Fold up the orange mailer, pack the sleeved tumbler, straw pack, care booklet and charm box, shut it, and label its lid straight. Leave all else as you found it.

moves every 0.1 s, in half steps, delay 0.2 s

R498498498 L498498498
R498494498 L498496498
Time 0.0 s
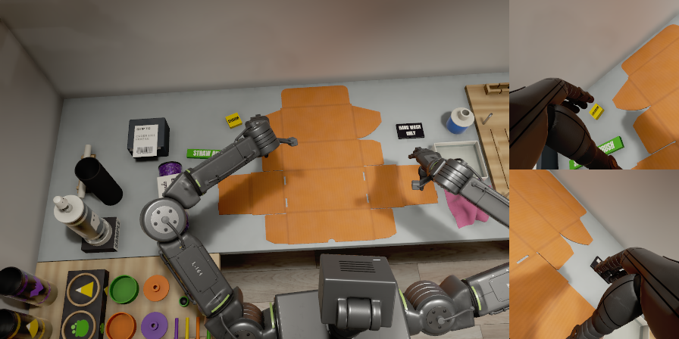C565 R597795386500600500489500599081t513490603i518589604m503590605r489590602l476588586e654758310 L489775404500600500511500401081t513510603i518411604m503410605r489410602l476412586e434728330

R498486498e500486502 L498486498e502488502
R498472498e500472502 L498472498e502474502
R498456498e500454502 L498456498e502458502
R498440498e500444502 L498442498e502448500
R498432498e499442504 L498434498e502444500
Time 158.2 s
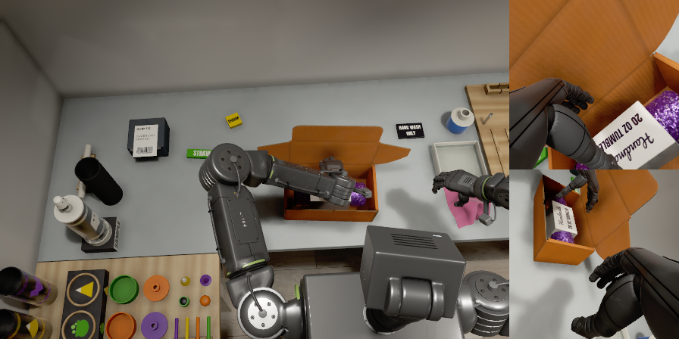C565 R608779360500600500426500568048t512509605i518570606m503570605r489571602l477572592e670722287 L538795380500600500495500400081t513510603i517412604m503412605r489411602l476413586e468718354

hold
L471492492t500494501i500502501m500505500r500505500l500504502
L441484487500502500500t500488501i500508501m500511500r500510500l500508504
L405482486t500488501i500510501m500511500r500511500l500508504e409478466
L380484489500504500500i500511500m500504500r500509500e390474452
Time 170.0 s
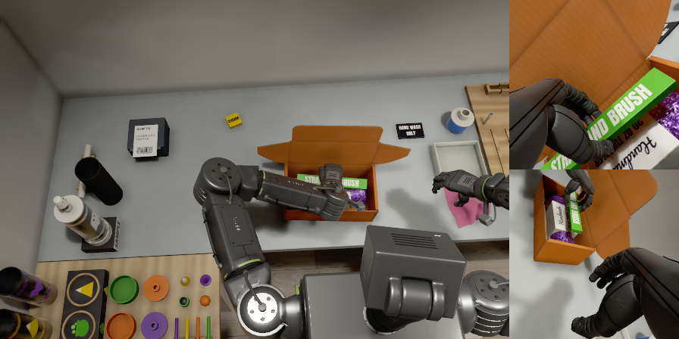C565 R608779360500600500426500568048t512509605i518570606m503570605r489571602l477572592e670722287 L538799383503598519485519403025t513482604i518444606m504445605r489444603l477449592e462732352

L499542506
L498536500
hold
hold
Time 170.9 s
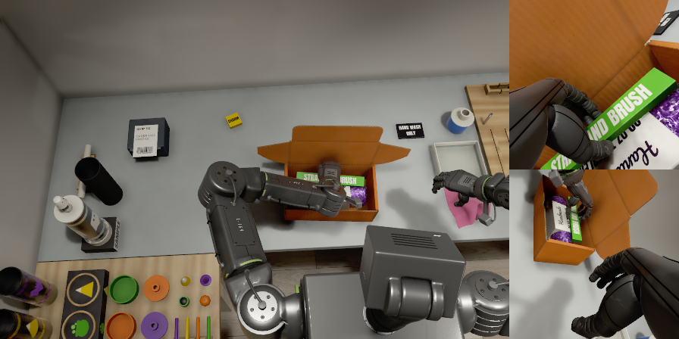C565 R608779360500600500426500568048t512509605i518570606m503570605r489571602l477572592e670722287 L538808387503598519485519403025t513482604i518444606m504445605r489444603l477449592e464737352

L498500498t500501500i500499500m500499500r500498500l500498500
Lt500502500i500498500m500498500r500497500l500497500
Lt500503500i500498500m500497500r500497500l500497500
Lt500505500i500494500m500494500r500494500l500494500
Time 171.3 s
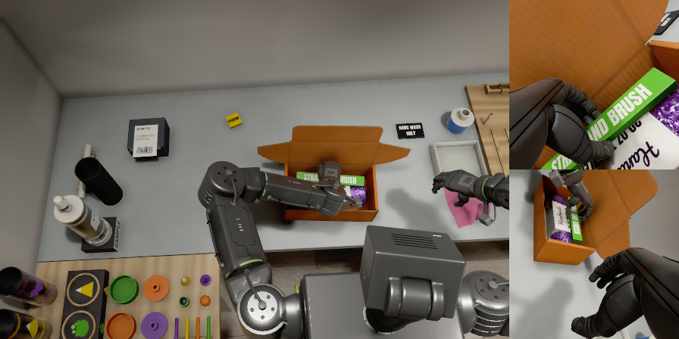C565 R608779360500600500426500568048t512509605i518570606m503570605r489571602l477572592e670722287 L538808388503598519485519403028t513483605i518443606m504443606r489443603l477448592e464737352

Lt500506500m500494499l500491500
Li500497499m500494499l500491500
Lm500495499r501499499
Lt500505500m500496500
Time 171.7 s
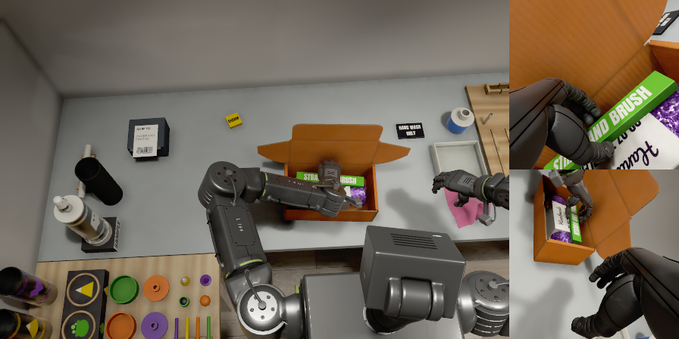C565 R608779360500600500426500568048t512509605i518570606m503570605r489571602l477572592e670722287 L538808387503598519485519403034t513484604i518437606m504439605r489438603l477441592e464737352

Li499500500
L498496500
L498474498t499504501
L499448496m500499501e493468503
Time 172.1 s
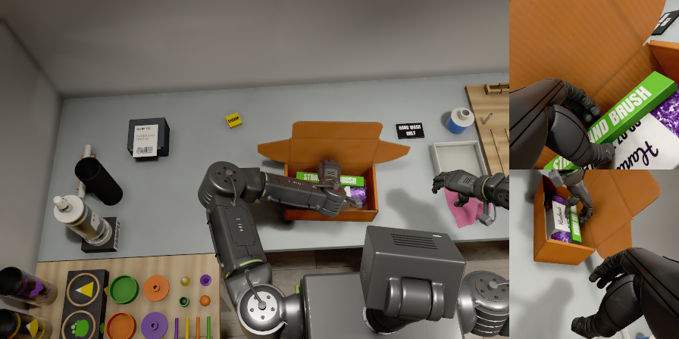C565 R608779360500600500426500568048t512509605i518570606m503570605r489571602l477572592e670722287 L538808387503598519485519403037t513486604i518437605m504436605r490437602l477436592e464737352

L499426496t500499500e491450504
L497422493t500495500
L497440493t500495500m499501500
L499464496t500496500m500502500
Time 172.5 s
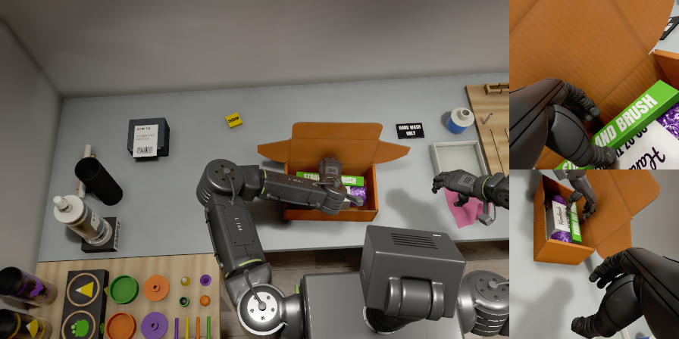C565 R608779360500600500426500568048t512509605i518570606m503570605r489571602l477572592e670722287 L539802387503598519485520403041t512490605i517437605m504435605r490437602l477435592e463734352

hold
hold
hold
hold
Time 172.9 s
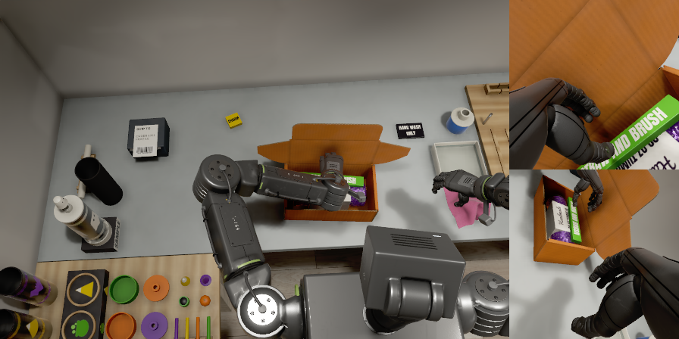C565 R608779360500600500426500568048t512509605i518570606m503570605r489571602l477572592e670722287 L539795387503598519485520403036t512485605i517437605m503436606r490437602l477435592e462729353

Rt500498500i500502500
Rt500489500i500513498m500507499r500502500
Rt499475496i500525493m500518497r500513499l499507498
Rt500467488i500532487m500532490r500526494l498519491
Rt501472486i500527486m500531488r501531490l498526485
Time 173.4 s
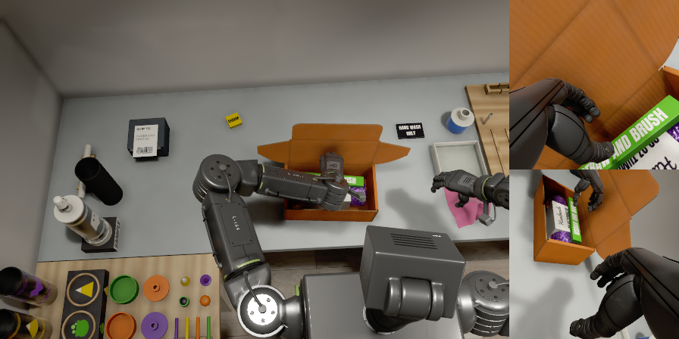C565 R608779360500600500426500568061t512503605i518578605m503574605r489572602l477573592e670722287 L539794387503598519485519403035t513484605i517437605m504437606r490437602l477435592e462729353

Rt501483488m500519491r501526488l498524481
Rm500510494
Rt500498497r500507495
hold
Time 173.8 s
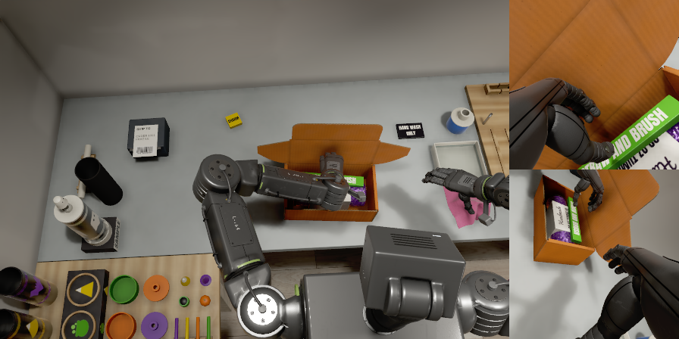C565 R608779360500600500426500568081t513470591i518609590m503607593r490607591l475601575e670722287 L539794387503598519485519403035t513484605i517437605m504437606r490437602l477435592e462729353

R503502507500504500500t500505504i500495504m500494505r500493505l502494506 L475496493498500500500t500506500i500495500m500495500r500494500l500494500
R509510524500512500500t500510508i500489509m500488509r500488509l502489510 L434490484496500501500t500511500i500489500m500489500r500489500l500491500
R516518540500520500500t500511509i500489509m500488509r500488509l501489510 L392486477494502501500t500515500i500485500m500485500r500485500l500488498e401472456
R518522551500526500500t500508506i500488508m500488508r500488508l500490507 L367482472494502501500
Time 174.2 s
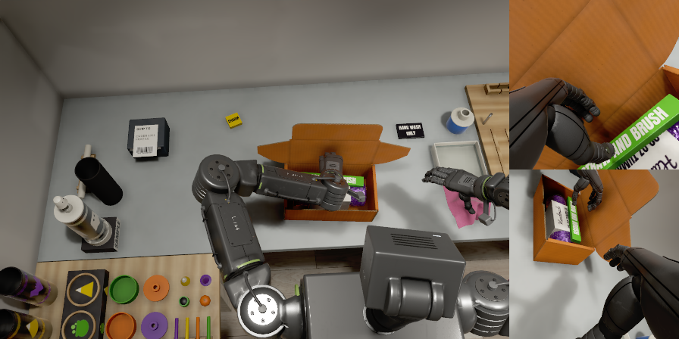C565 R608779360500600500427500568081t513472592i518607592m503607594r490607591l476599577e670722287 L537794386503598519485519403041t512487605i517434605m504434606r490433602l477432592e462729352

R521524556500528500500t500505503i500487507m500488506r500488506l500493504 L358480468494502501500r500494500
R520524558500528500500t500504502i500487506m500488504r500488504l500496503 L356480467494502501500t500503500e373468407
R522524558500528498500t500506503i500492504m500495502r500495501l500499501 L355480469491502502500l500499500
R523524556500528498500t500508504i500498501m500496500r500496500 L354482473491502502500
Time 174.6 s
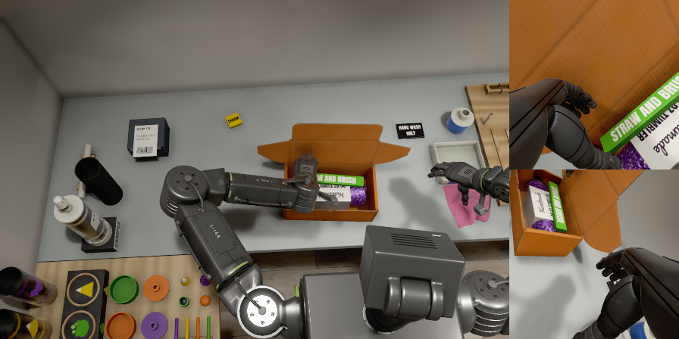C565 R611782368499600500436500577081t513482599i518591603m503591605r490591601l477586587e670724291 L518792382503599516484516403066t512500605i517421605m503421606r490420602l477422590e445725344

R523526556502528498500t500506503i500498501 L353488479491498502500l500499500
R523526556502528498500t500505502l500499501 L353492489492496500500l500498499
R522526558502528498500t500505501 L352496501492492500500
R522526560500528500500t500502501i500501500 L354500514492490500500
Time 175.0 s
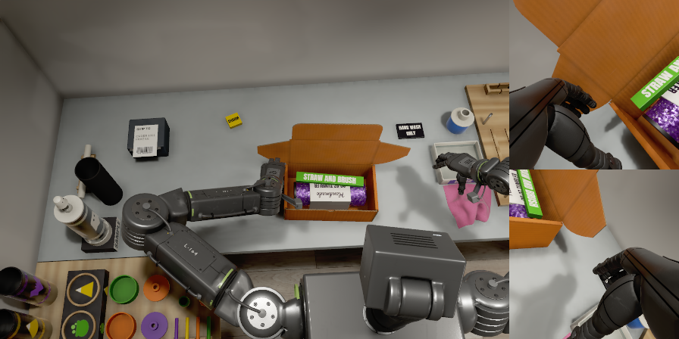C565 R615786378500600500449500586081t512490603i518585606m503585605r490585602l477586587e669727297 L495789378502599512484512402068t512501605i517421605m503421606r490420602l477421590e427721327

R520526561500530500500t500508502i500496501m500498501 L356504524491486502500
R519528563500530500500t500501500i500499500m501500500 L358508535491482502500
R517528565500528498500i500501499m500501500 L366514551493480503500
R512530568502526498500m500501500 L379520570494476501500
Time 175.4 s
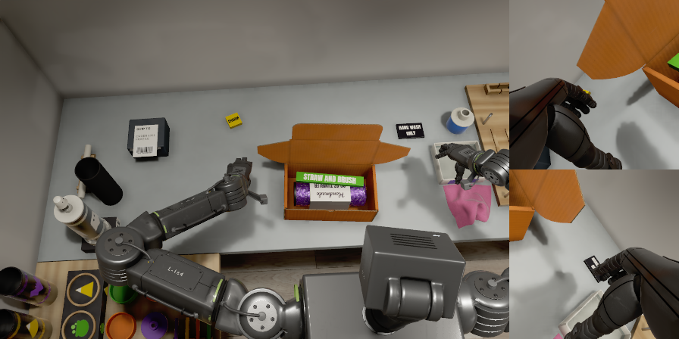C565 R618791387499600499462500593075t513496605i518582606m503584606r490585602l477585588e667730303 L473790380501600507489507401068t512501605i517421605m503421606r490420602l477421590e416721309

R508532569502526498500 L401528591494470501500
R501534572502524500500 L427534613494466501500
R497534571500524500500 L457538626496464501500
R491534572500520500500 L483540636498464502500e573506626
